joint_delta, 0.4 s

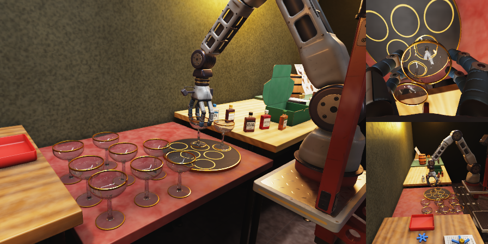R joints -5 26 115 0 40 20, 788 46 134, -1 0 -100, 96 -26 -1, 75, tips 19 -47 147, 18 44 146, -18 44 146, -18 -46 146. Torso joints 348. Camera 100 741 412, 72 -63 -28, -65 -76 5

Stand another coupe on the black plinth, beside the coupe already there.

R507505512500482493485t500511499i500480497m500481498r500524497
